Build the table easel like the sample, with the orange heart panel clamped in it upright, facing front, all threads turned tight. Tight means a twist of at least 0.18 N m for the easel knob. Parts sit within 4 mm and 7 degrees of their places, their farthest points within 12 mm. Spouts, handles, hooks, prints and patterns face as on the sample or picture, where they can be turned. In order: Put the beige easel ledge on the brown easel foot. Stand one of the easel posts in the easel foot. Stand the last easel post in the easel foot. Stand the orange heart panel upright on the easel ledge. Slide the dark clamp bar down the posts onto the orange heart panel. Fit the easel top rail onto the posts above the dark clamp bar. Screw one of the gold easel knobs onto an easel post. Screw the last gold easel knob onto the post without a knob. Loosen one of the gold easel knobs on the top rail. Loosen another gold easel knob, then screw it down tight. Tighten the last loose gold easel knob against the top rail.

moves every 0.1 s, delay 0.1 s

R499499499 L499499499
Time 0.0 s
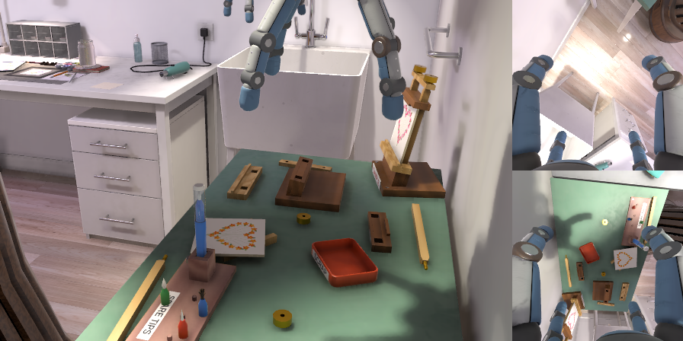C523 R521537409501600504443497582195t500390679i609500679m500609679r391500679e467459317 L505539632508600503465506406196t500610679i610500679m500390679r390500679e495469525

R499502499 L499501499
R499508499e501509501 L498507499e500508499
R498516499e501517501 L498515499e500517499
R498522499e501522502 L499522499e500522499
R499524499e501523502 L500524499e499522499
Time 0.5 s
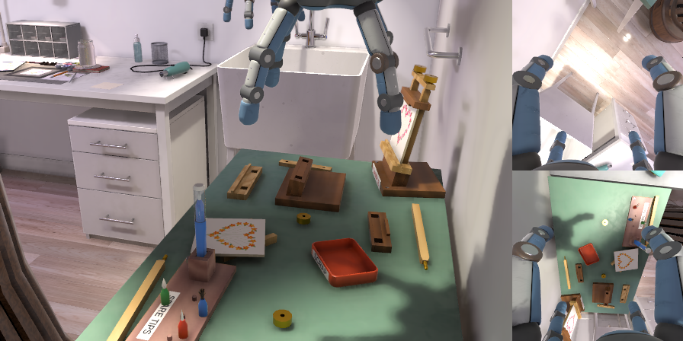C523 R521544409501600504443497582195t500390679i609500679m500609679r391500679e467465317 L505546632508600503465506406196t500610679i610500679m500390679r390500679e495475525

R499523499e501522502 L499523499e499522499
R499521499e501521502 L498519499e500520499
R498519499e501520501 L498517499e501519499
R498519499e501520501 L499518499e501520499
R499517499e502520501 L499517499e501520499
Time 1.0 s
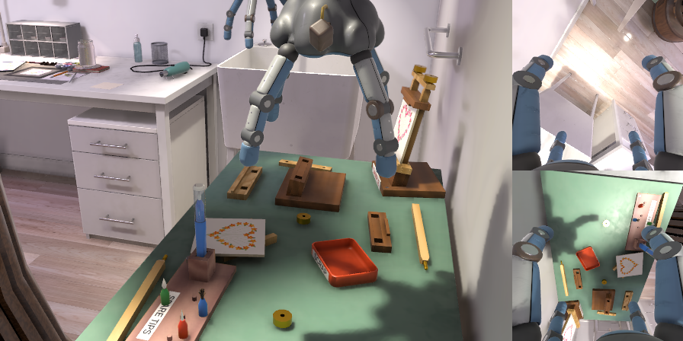C523 R521555409501600504443497582195t500390679i609500679m500609679r391500679e467474317 L505557632508600503465506406196t500610679i610500679m500390679r390500679e495485525

R499513499e503517501 L499512499e502518499
L499505499
hold
hold
hold
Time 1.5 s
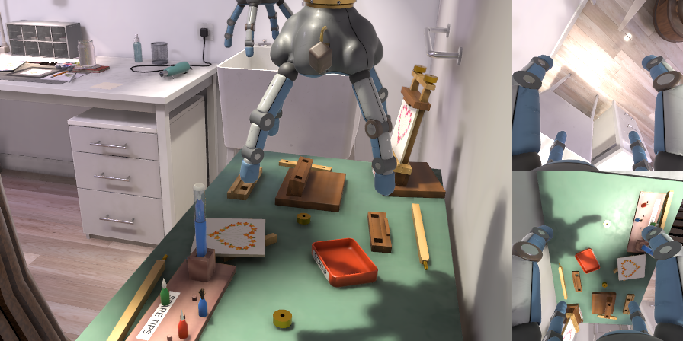C523 R521559409501600504443497582195t500390679i609500679m500609679r391500679e467481317 L505561632508600503465506406196t500610679i610500679m500390679r390500679e495492525

hold
hold
Le492512500
Le483523501
Le479526503
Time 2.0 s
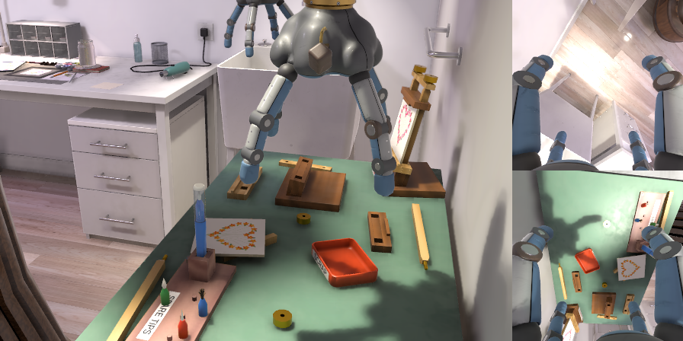C523 R521559409500600504443497582195t500390679i609500679m500609679r391500679e467481317 L505561632508600504466506406196t500610679i610500679m500390679r390500679e492497526

Le479524504
Le478523505
L499499499e478522506
Le478520507
L499499499e479518508
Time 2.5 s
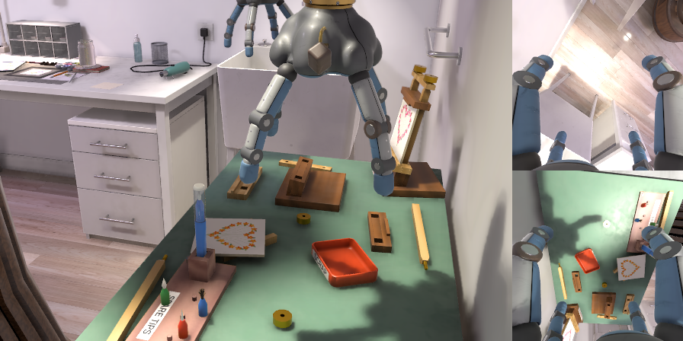C523 R521559409501600504443497582195t500390679i609500679m500609679r391500679e467481317 L505561632507600504466506406196t500610679i610500679m500390679r390500679e479509529

Le479516508
Le479515509
Le479514509
Le480512509
Le480511510
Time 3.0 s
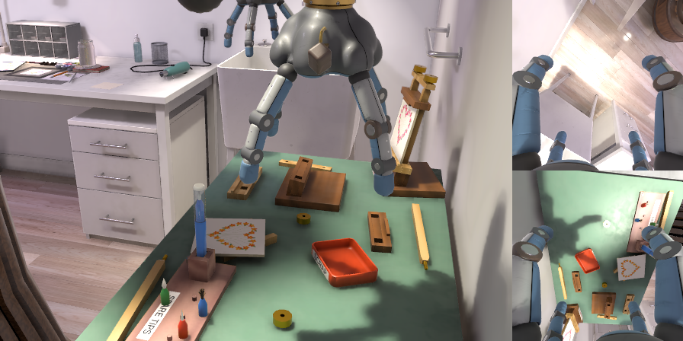C523 R521559409501600504443497582195t500390679i609500679m500609679r391500679e467481317 L505561632507600504466506406196t500610679i610500679m500390679r390500679e470516532

L499499499e481510510
Le482509510
Le483507510
Le483506510
Le483506510
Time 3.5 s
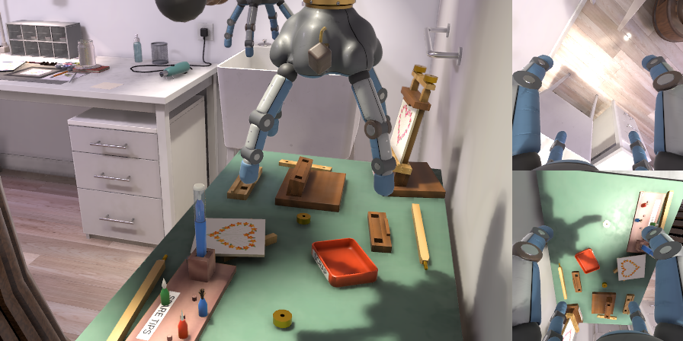C523 R521559409501600504443497582195t500390679i609500679m500609679r391500679e467481317 L505561632507600504466506406196t500610679i610500679m500390679r390500679e457522539

Le484505510
L499499499e485504510
Le485503510
Le486503510
Le486502510
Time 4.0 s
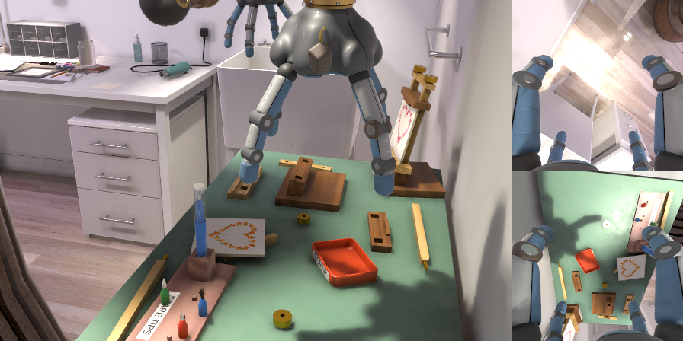C523 R521559409501600504443497582195t500390679i609500679m500609679r391500679e467481317 L505561632508600504466506406196t500610679i610500679m500390679r390500679e448525544

Le486502510
Le487501511
hold
Le496500504
hold
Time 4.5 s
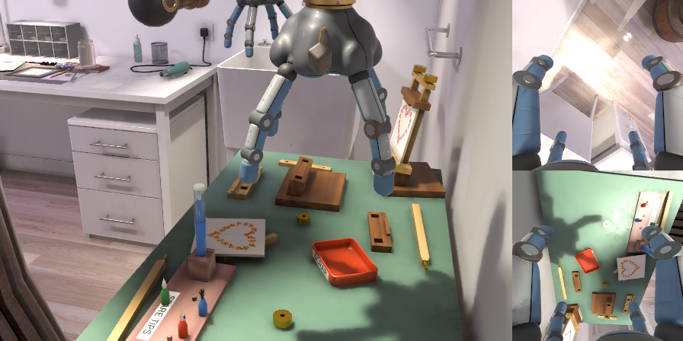C523 R521559409501600504443497582195t500390679i609500679m500609679r391500679e467481317 L505561632508600504466506406196t500610679i610500679m500390679r390500679e443526548

hold
hold
R497502506501500499500t500502500i498500500m500498500r502500500
R494505514502500497500t500508500i493500500m500492500r508500500
R490509527502500495500t500512500i488500500m500488500r512500500
R488512537503501493500t500511500i489500500m500489500r511500500
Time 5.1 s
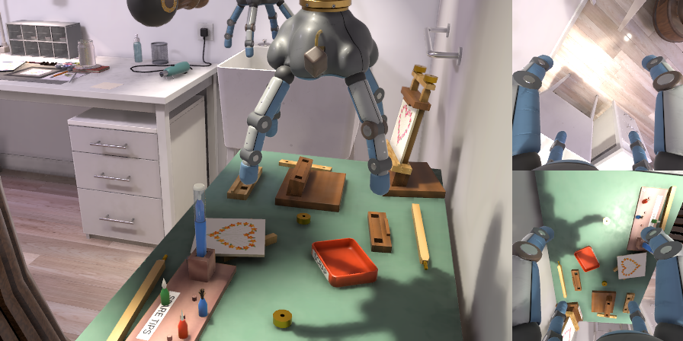C523 R520561414503600505443498582188t500396679i604500679m500604679r396500679e467484320 L505561632508600504466506406196t500610679i610500679m500390679r390500679e442526549

R486515543504501491500t500508500i489500500m500489500r511500500
R485515546505501491500t500505500i489500500m500489500r511500500
R485515546505501492500t500505500i489500500m500489500r511500500
R485516546504500493500t500506500i489500500m500489500r511500500
R485516546503500494500t500507500i489500500m500489500r511500500 L499499498
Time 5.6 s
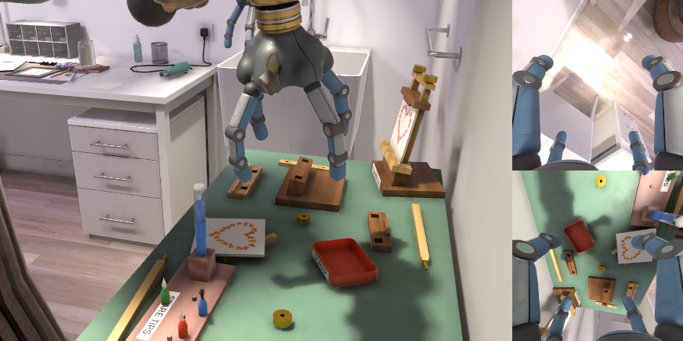C523 R514568436516598512445499583160t500408679i588500679m500587679r412500679e467494330 L505561632508600504466506406196t500610679i610500679m500390679r390500679e442526549

R485516547502501496500t500508500i489500500m500489500r511500500
R486515547t500509500i489500500m500489500r511500500
R486515547500500500500t500509500i489500500m500489500r511500500
R487515546499500502500t500509500i488500500m500488500r512500500e511509547
R487515546498501504500t500509500i488500500m500488500r512500500e512506551
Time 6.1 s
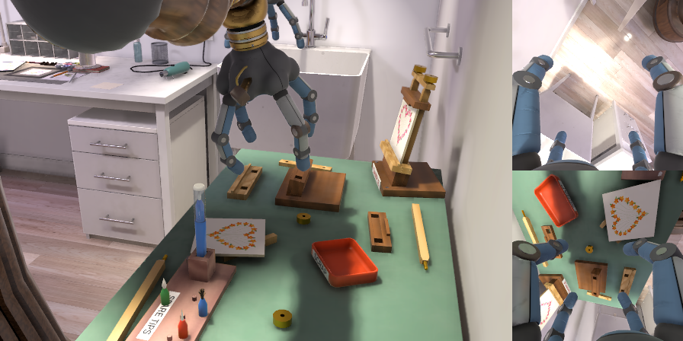C523 R507577463522597514445500584131t500421679i571500679m500571679r429500679e470504351 L505561632508600504466506406196t500610679i610500679m500390679r390500679e442526548

R487515546497501505500t500509500i488500500m500488500r512500500e511504555
R487515547496500507500t500511500i487500500m500487500r513500500e510501558
R487514546496500508500t500512500i488500500m500488500r512500500e509498559
R488514545496501508500t500512500i494500500m500494500r506500500e506496559
R489516540496501507500t500513500i495500500m500496500r504500500e502495555
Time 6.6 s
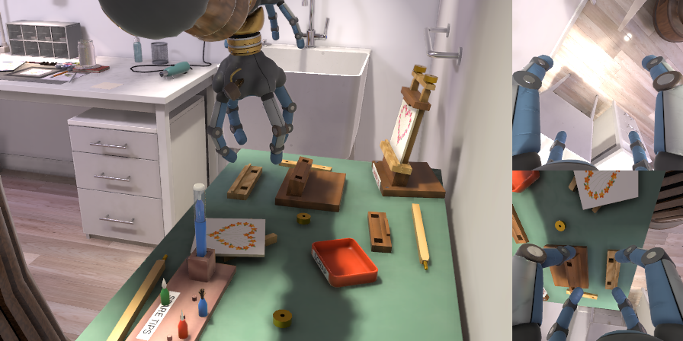C523 R499587491508600505446500584093t500439679i551500679m500551679r449500679e476505388 L505561632508600504466506406196t500610679i610500679m500390679r390500679e442526548

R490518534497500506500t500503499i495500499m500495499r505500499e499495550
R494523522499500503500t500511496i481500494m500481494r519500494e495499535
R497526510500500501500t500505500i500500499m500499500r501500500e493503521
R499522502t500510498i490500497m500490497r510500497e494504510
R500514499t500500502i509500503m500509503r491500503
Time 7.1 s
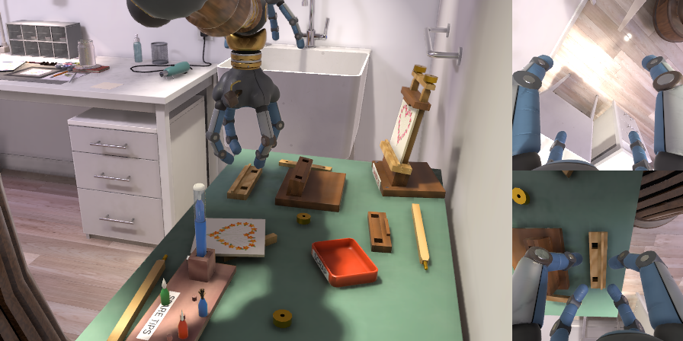C523 R495599504500600499447501585067t500452677i539500676m500539676r461500676e474505405 L505561632508600504466506406196t500610679i610500679m500390679r390500679e442526548

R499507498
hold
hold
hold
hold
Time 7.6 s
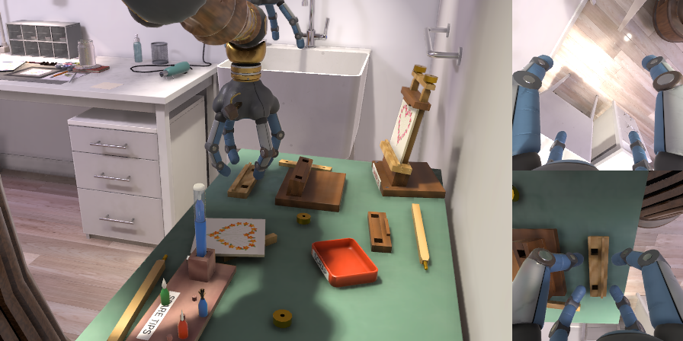C523 R495603504500600500447500585076t500452679i547500679m500547679r453500679e473506405 L505561631508600504466506406196t500610679i610500679m500390679r390500679e442526548

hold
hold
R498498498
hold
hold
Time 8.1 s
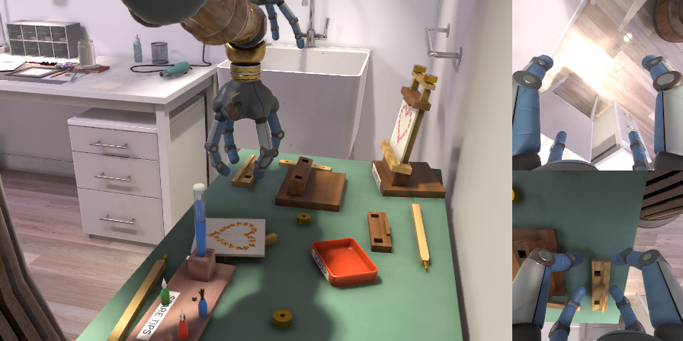C523 R495603504500600500447500585076t500452679i548500679m500548679r452500679e473506405 L505561631508600504466506406196t500610679i610500679m500390679r390500679e442526548

hold
R500499509
R502499520
R502499526500501500500
R502499527
R501498521
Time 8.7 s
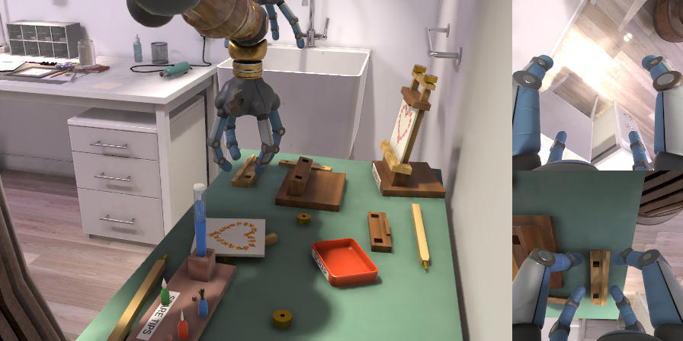C523 R496603512500600500447500585076t500452679i548500679m500548679r452500679e473504414 L505561631508600504466506406196t500610679i610500679m500390679r390500679e442526548

R500498513501501499500
R500499505
hold
hold
hold
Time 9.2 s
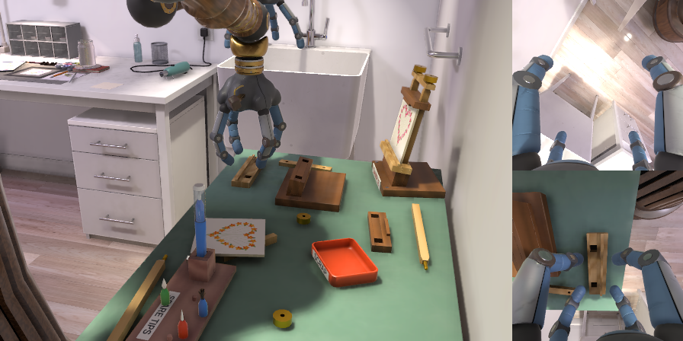C523 R497603519500600500448500586076t500452679i548500679m500548679r452500679e472501421 L505561631508600504466506406196t500610679i610500679m500390679r390500679e442526548

R499501499
R499503499
R499507499
R499510499500500500500
R499512499
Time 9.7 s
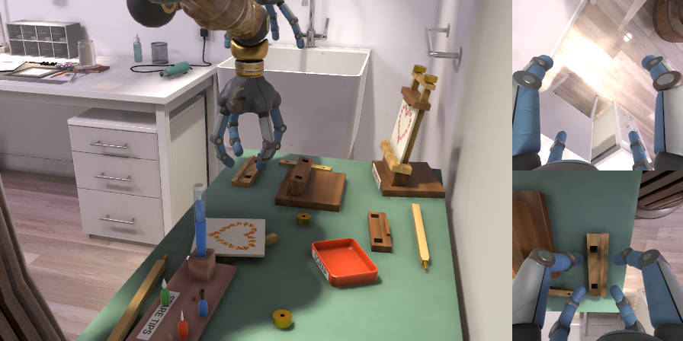C523 R497605519500600500448500586076t500452679i548500679m500548679r452500679e470502423 L505561632508600504466506406196t500610679i610500679m500390679r390500679e442526548

R499511499
R498508500500500500500
R498505499t500503500i497500500m500496500r504500500
Rt500505500i495500500m500494500r506500500
R499501499t500505500i495500500
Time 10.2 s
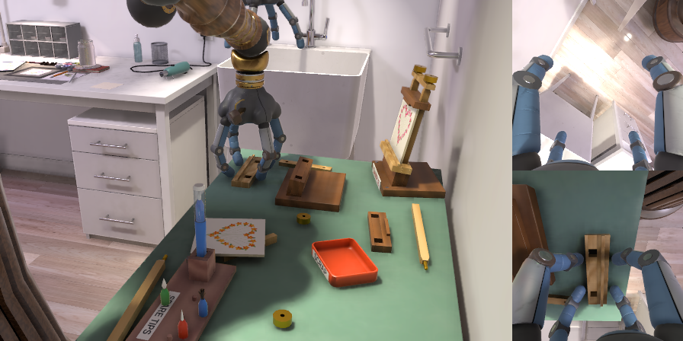C523 R497610519500600500449500586073t500454679i547500679m500546679r454500679e469503425 L505561632508600504466506406196t500610679i610500679m500390679r390500679e442526548

Rt500505500i495500500m500494500r506500500
Rt500505500i495500500m500494500r506500500
Rt500505500i495500500m500494500r506500500
Rt500501500i494500500m500499500r501500500
Rt500503499i495500498m500494498r505500498
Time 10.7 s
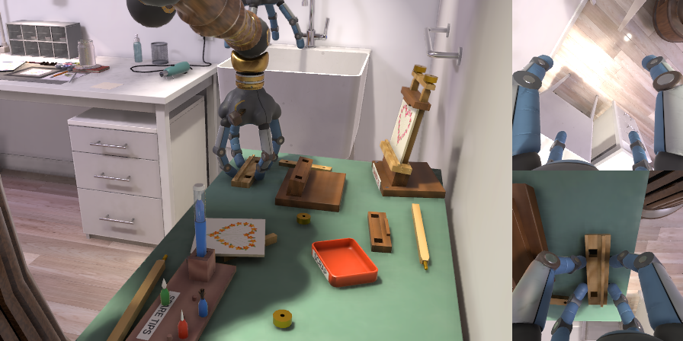C523 R497610519500600500448500586061t500460680i540500680m500540680r460500680e469503425 L505561631508600504466506406196t500610679i610500679m500390679r390500679e442526548

Rt500506497i491500496m500490496r510500496
Rt500509496i488500495m500486494r514500494
hold
R498498499i489499496r512501496
R499494499m499488496
R499489499e505494501
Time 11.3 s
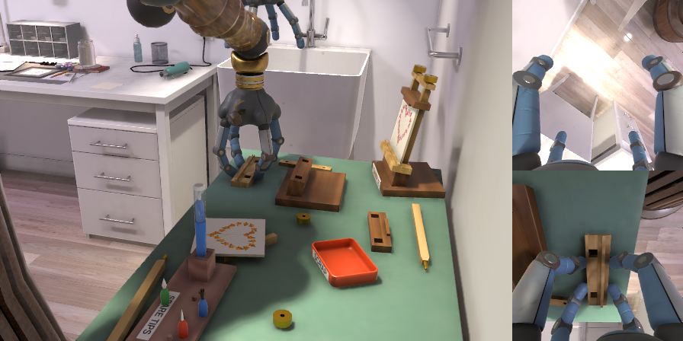C523 R497610519500600500448500586057t500462678i539500678m501538678r462499678e469503425 L505561632508600504466506406196t500610679i610500679m500390679r390500679e442526548

R500481498
R502474496
R512471489501500501500
R523473481502500503500
R531474475503499505500
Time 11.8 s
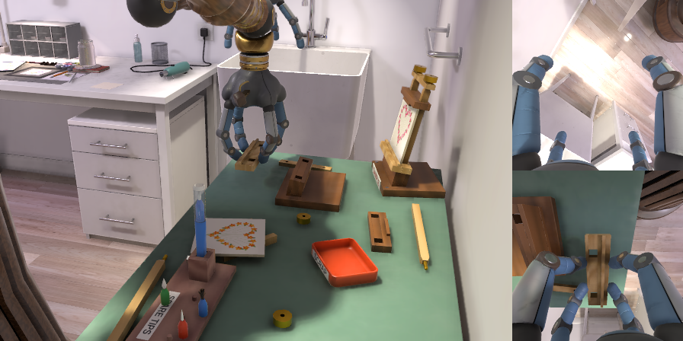C523 R502597515498600502448498586057t500462678i539500679m501538679r462499679e475500416 L505561632508600503466506406196t500610679i610500679m500390679r390500679e442526548

R534475472503499505500e516489478
R536476470502500506500e516486483
R535477472501500507500e515484490
R530482475500499507500
R523490480500499506500
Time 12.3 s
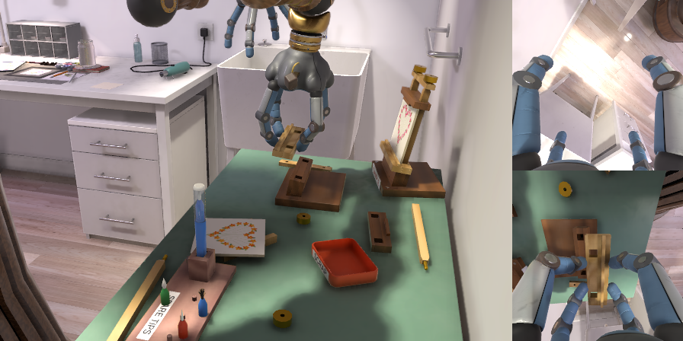C523 R521585500487599505448489585057t500462678i539500679m501538679r462499679e483494405 L505561631508600504466506406196t500610679i610500679m500390679r390500679e442526548

R512504488500500504500
R502515494i489498496m498488496r512502496
R497517498499500500500
R497511499
R498505499
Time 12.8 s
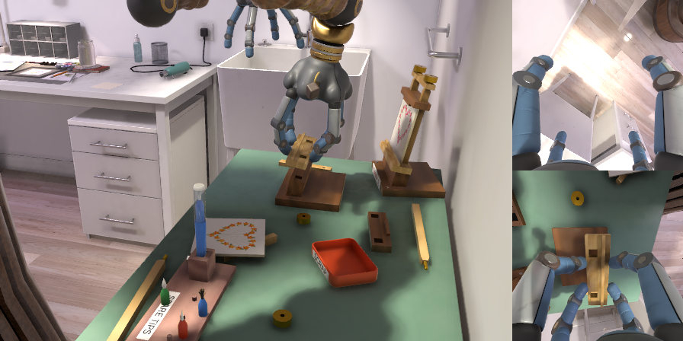C523 R524591497482598504449487585057t500461678i539500678m501538679r462499679e482494408 L505561632508600504466506406196t500610679i610500679m500390679r390500679e442526548

hold
hold
hold
R498500499
R498503500
R497506500
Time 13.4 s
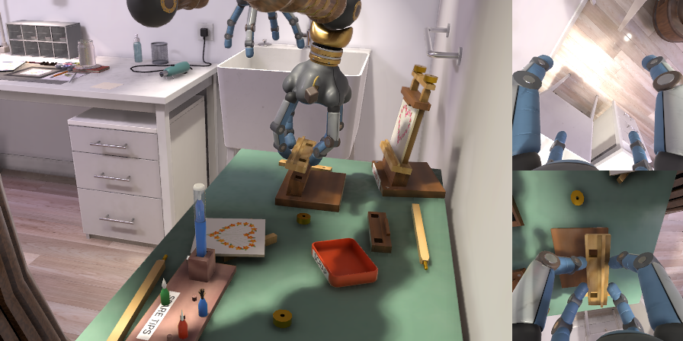C523 R524592497483598504449487585057t500461678i539500678m501538679r462499679e482494408 L505561631508600504466506406196t500610679i610500679m500390679r390500679e442526548

R497509499
R497509499
R497507499
R498504499i489497496m497488496r512503496
R498503499t500506498i492498497m498491497r509502497
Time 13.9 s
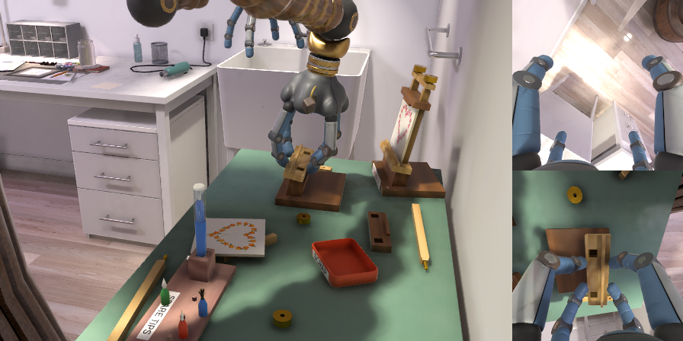C523 R523597498483598504448487585057t500461678i539500678m500538679r462500679e480496411 L505561631508600504466506406196t500610679i610500679m500390679r390500679e442526548

Rt500502499i497499499m499497499r503501499
R498500499t500499500i501500500m500501500r499500500
Rt500499500i501500500m500501500r499500500
Rt500498500i502500500m500502500r498500500
Rt500498500i502500500m500502500r498500500
Rt500494500i506500500m499507500r493501500
Rt500489500i511500500m499511500r488501500
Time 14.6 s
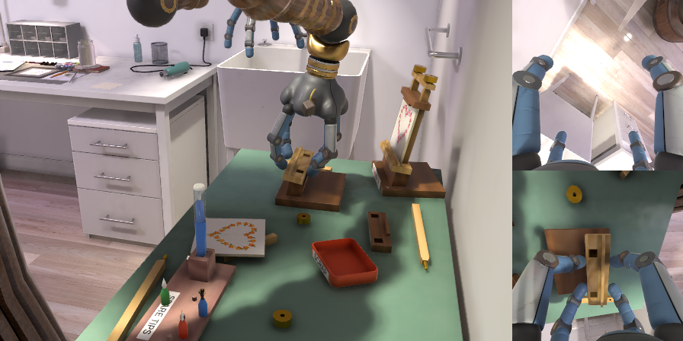C523 R523598498483598504449487585064t500458679i542501679m501541679r459499679e480496411 L505561631508600504466506406196t500610679i610500679m500390679r390500679e442526548

Rt500491500i509500500r490501500
hold
hold
R499496499 L501499492500501499500t500496500i496500500m500504500r504500500
R500491499 L504501483500502498500t500490500i490500500m500510500r510500500
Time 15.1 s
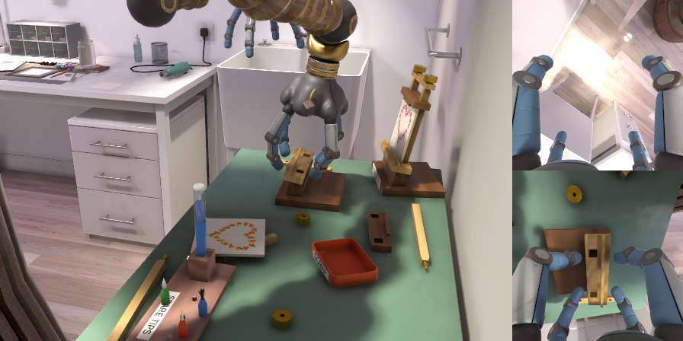C523 R523598498483598504448487585084t500448679i552501679m500552679r448500679e480496411 L505561631508600504465506406196t500610679i610500679m500390679r390500679e442526548

R501483498 L508504470501504498500t500488500i488500500m500512500r512500500
R502477495500500499500 L512505459502506497500t500490500i489500500m500511500r511500500
R500473487501500497500e508497476 L515507453502507496500t500494500i489500500m500511500r511500500
R497472478502500495500e507501461 L515507451501507496500t500495500i489500500m500511500r511500500
R494473469502500493500 L514506452501506496500t500495500i489500500m500511500r511500500
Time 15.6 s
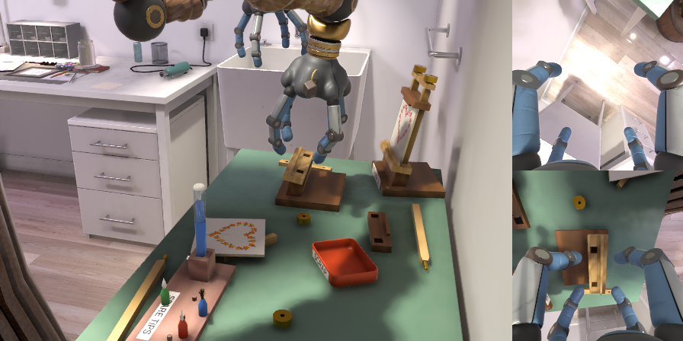C523 R524585493488599506448488585084t500448679i552501679m500552679r448500679e483496398 L513565609515599505456511411164t500594679i590500679m500410679r410500679e436533534

R490474463502500491500 L514506455501506497500t500493500i489500500m500511500r511500500
R489474460502501490500 L514507456501506497500t500492500i489500500m500511500r511500500
R489473458502501490500 L515507453502507496500t500492500i489500500m500511500r511500500
R489472457502501490500e488504446 L515508451502507496500t500492500i488500500m500512500r512500500
R488472456502501490500 L515508451502506496500t500491500i488500500m500512500r512500500
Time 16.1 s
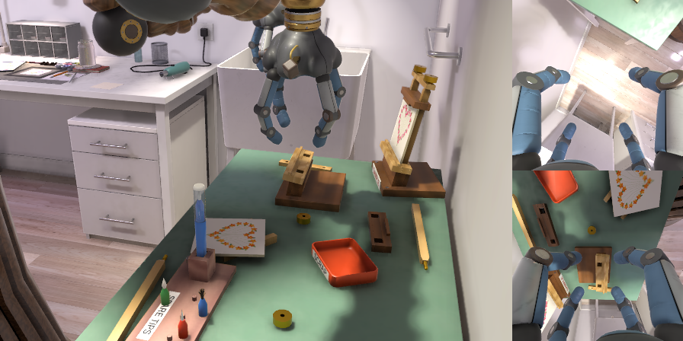C523 R520571471508599511448494585084t500448679i552501679m500552679r448500679e478501366 L522569584521597507446518417136t500582679i573500679m500427679r427500679e428538521

R489471456502500489500 L516507451501506496500t500491500i488500500m500512500r512500500
R489472456501500489500 L516507451501507497500t500491500i488500500m500512500r512500500
R487472456501501491500 L516507451501506498500t500491500i488500500m500512500r512500500
R485473457501501493500 L516507451501506498500t500489500i488500500m500512500r512500500
R482473458500501494500 L516507450501506499500t500488500i487500500m500512500r513500500
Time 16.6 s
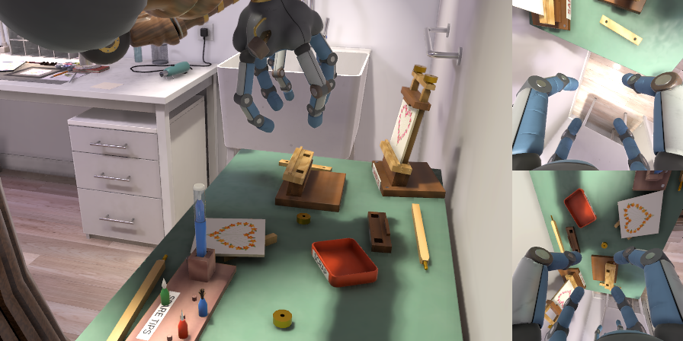C523 R515556450526595515448500586084t500448679i552501679m500552679r448500679e468502343 L531573560526596507439522424106t500569679i557500679m500443679r443500679e423540514

R480474460499501496500 L516507451501505500500t500488500i487500500m500513500r513500500
R478475462498500498500 L516507451501505500500t500487500i487500500m500513500r513500500
R478476463497500499500 L516508451501505500500t500487500i487500500m500513500r513500500
R482481471 L516508452501504501500t500487500i487500500m500513500r513500500
R487488481498500500500 L516507452500504501500t500487500i494500500m500506500r506500500
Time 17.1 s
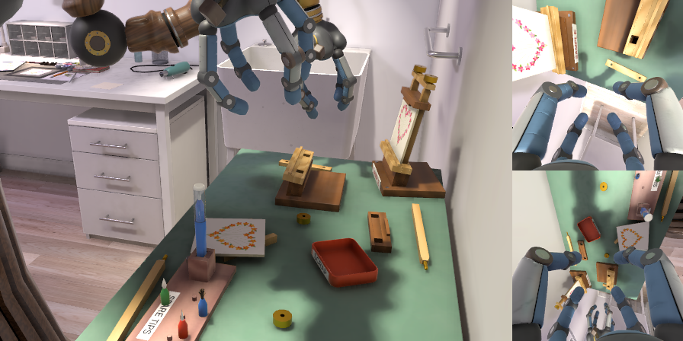C523 R504542429532594514449505586084t500448679i552501679m500552679r448500679e457498323 L541578533526596507432524431067t500548679i538500679m500462679r462500679e423540510

R493494491 L516507452500504502500t500487499i494500499m500506499r506500499
L516507452500504503500t500487499m500504499
R499499500 L517507452499504503500t500496498i489500496m500511496r511500496
L517508452499504504500t500501500i499500500m500501500r501500500
L516507452499503504500t500499500i500500501m500499500r499500500
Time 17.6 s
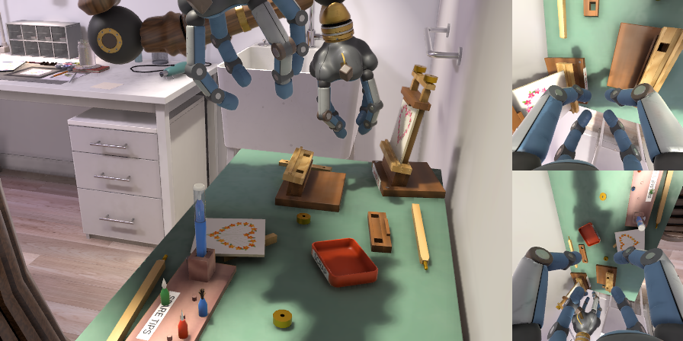C523 R502540425532594512449506586084t500448679i552501679m500552679r448500679e455496318 L551583503520598506425519436040t500533678i526500677m500473677r474500677e435537508

L516506452499503504500t500487495i486500493m500514493r513500493e533489498
L517506452499503505500t500476488i469500481m500531482r531500482
L517507453498503505500t500501502i504500502m500497502r497500502
L516507452498503505500i516500508m500485508r485500508
L516507452498503505500t500512507r482499509
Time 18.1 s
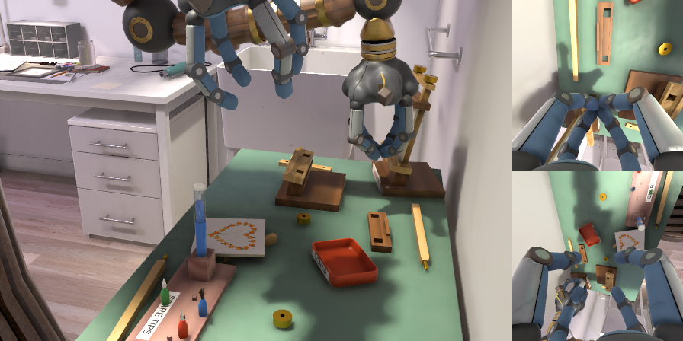C523 R502540425532594512449506586084t500448679i552501679m500552679r448500679e455496318 L560587479512599504421512440019t500522675i516501673m500483673r484501673e450532505

L517506452498503505500
L517506453498503504500
L515508457498502504500
L513512462497502504500
L509518474
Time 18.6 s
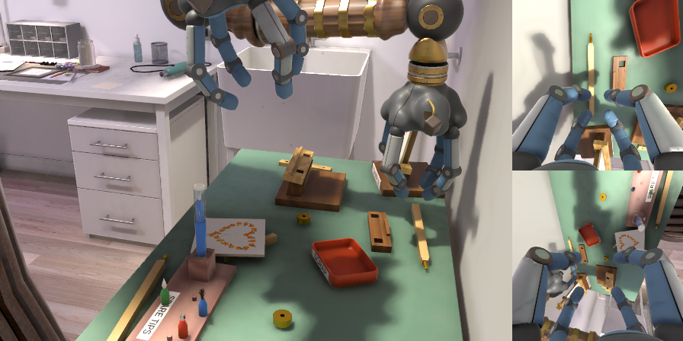C523 R502540425532594512449506586084t500448679i552501679m500552679r448500679e455496319 L569592453502600502418503443039t500529679i529500679m500471679r471500679e470520495

L504524487499501501500
L500523497499501500500
L500516501
L498509502
hold
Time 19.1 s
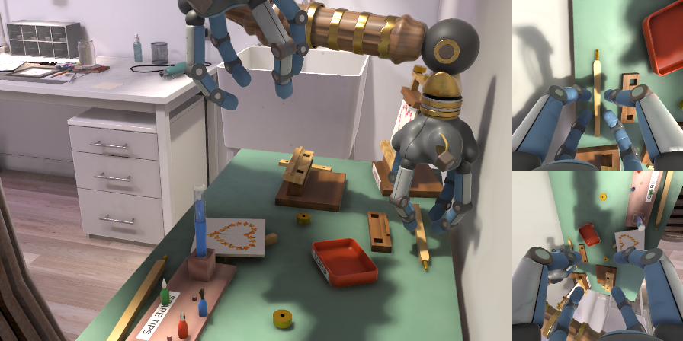C523 R502540425532594512449506586084t500448679i552501679m500552679r448500679e455496318 L571603447500600501417500444039t500529679i530500679m500471679r471500679e477513488

hold
hold
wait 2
R499500502
R499500503 L498498502
hold
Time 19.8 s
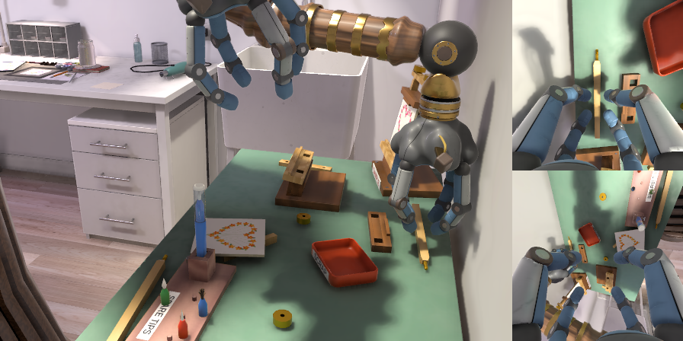C523 R502540426532594512449506586084t500448679i552501679m500552679r448500679e455497319 L571603447500600500417500444039t500529679i530500679m500471679r471500679e476514489

hold
L499501501
R499499501 L500503501
L501505502
L501508502
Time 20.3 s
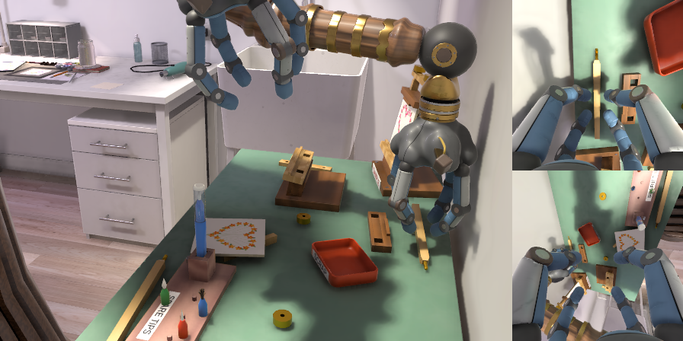C523 R502540426532594512449506586084t500448679i552501679m500552679r448500679e455497319 L572605448500600500417500444039t500529679i530500679m500471679r471500679e477514489

L499510502
L499510502500499500500
L499508501
L499505501t500497500i497500500m500503500r502500500
L499503501t500495500i495500500m500505500r504500500
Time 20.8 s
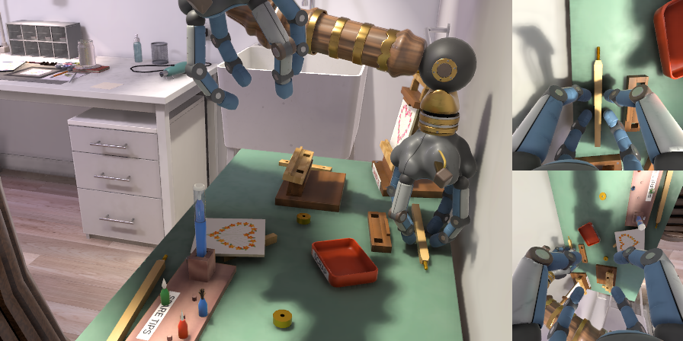C523 R502540426532594512449506586084t500448679i552501679m500552679r448500679e455497319 L572610448500600500417500444039t500529679i530500679m500471679r471500679e478512487

Li495500500m500505500
L498500501t500495500i495500500m500505500r505500500
Lt500495500i495500500m500505500r505500500
Lt500495500i495500500m500505500r505500500
Lt500495500i495500500m500505500r505500500
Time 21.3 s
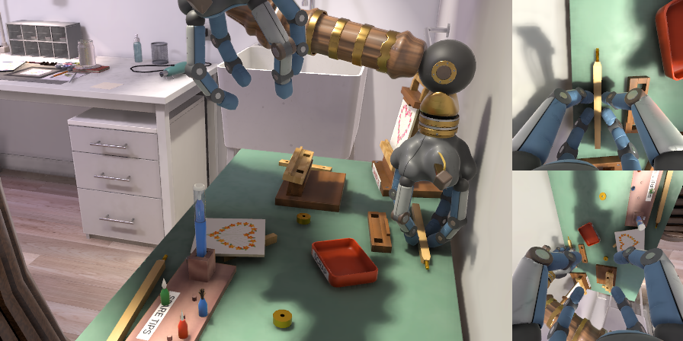C523 R502540426532594512449506586084t500448679i552501679m500552679r448500679e455497319 L572610448500600500417500444024t500522679i523500679m500478679r477500679e479512487

Lt500500499i499500500m500501500r505500500
Lt500497498i496500498m500504498r503500498
Lt500494496i491500495m500509495r507500495
Lt500491496i487500493m500513493r511500493
R498500501t500502500i497499500m500496500r503500500
R493503502t500508500i492499500m500491500r509500500 L498495502r510499495
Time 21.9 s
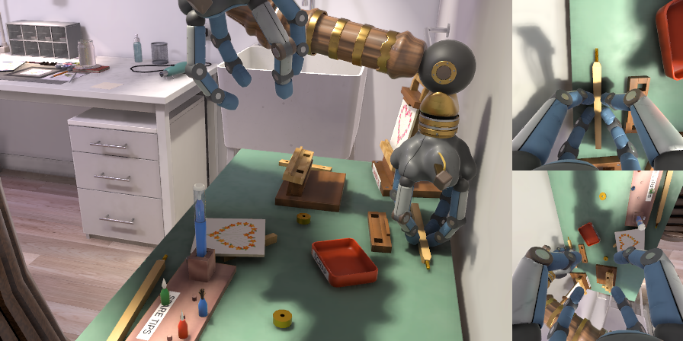C523 R502540426532594512449506586084t500448679i552501679m500552679r448500679e455497319 L572611448500600500417500444020t500520678i520500679m500480679r480501678e479512487

R487508502500500501500t500512500i488500500m500487500r513500500 L498489502
R476517503499499502500t500512500i488500500m500487500r513500500 L498481502
R467525504499499503500t500512500i488500500m500487500r513500500 L497475503499499498500i488501494
R462528505499499503500t500512500i488500500m500487500r513500500 L494475507498495495500
R460529504499498504500t500511500i488500500m500493499r508500499 L490479512498491493500
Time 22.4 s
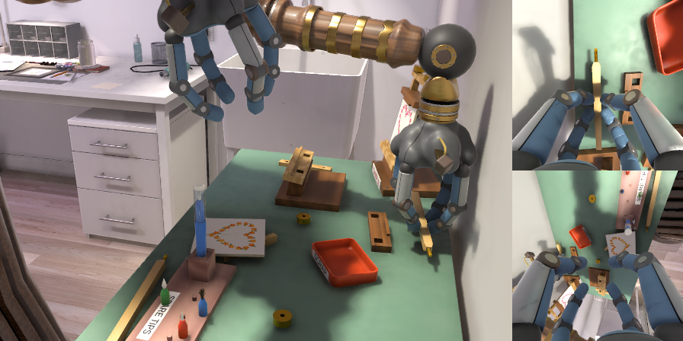C523 R493548426530595512448505585054t500463679i538500679m500537679r463500679e451500318 L572603448501600500418501443019t500519678i520499678m500481678r480501678e475515490

R459530504499498504500t500505500i494500500m500493499r507500499 L488482516497489491500
R459531505499498504500t500501500i498500499m500497499r502500499 L486484518496487489500
R460531505499498504500t500503499i495500498m500493498r507500498 L485485519495487489500
R461531503499499504500t500502500i498500500m500499500r502500500 L486485520494487489500i489502494r510498495
R465531502499499505500t500502499i496500499m500497499r503500499 L486486519494486489500
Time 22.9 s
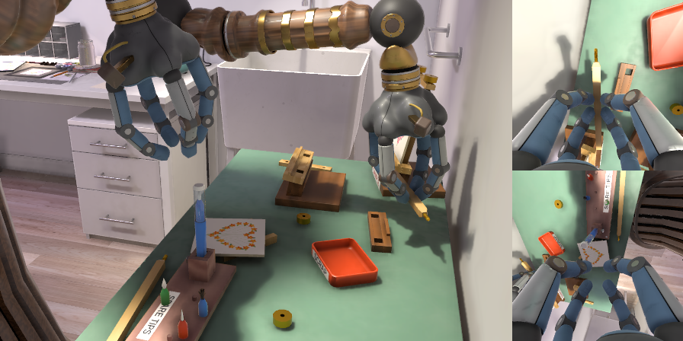C523 R470565428523597511445503583034t500473679i528500678m500526678r473500678e443505318 L566593456520598495432510427019t500519678i520499678m500481678r480501678e454530498

R471532499498498506500t500500501i500500501m500501501r499500501e492506501 L486486519493486489500
R485535494496498509500e497504502 L486486519493487489500
R499538488494498510500e503501503 L486486520492488489500
R509539486494498510500e506500505 L486486519491488489500
R512538487495499510500e507502507 L486486519491488489500
